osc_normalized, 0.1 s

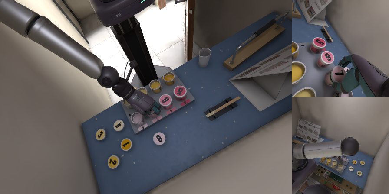R 474 -107 108, 0 0 -100, 85 52 0, 50, tips 15 14 124, 24 78 125, 6 78 125, -10 42 56, -22 41 51. Base. Camera 733 -88 697, -47 -2 -88, 43 87 -25

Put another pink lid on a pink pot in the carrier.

[0.001, -0.001, -0.009, 0.000, 0.000, 0.000, 0.27, 0.006, -0.001, 0.000, 0.000, 0.000, 0.000, 0.000, 0.000, 0.000, 0.000, 0.000, 0.000, 0.000, 0.000, 0.000, 0.000, 0.000, 0.000]
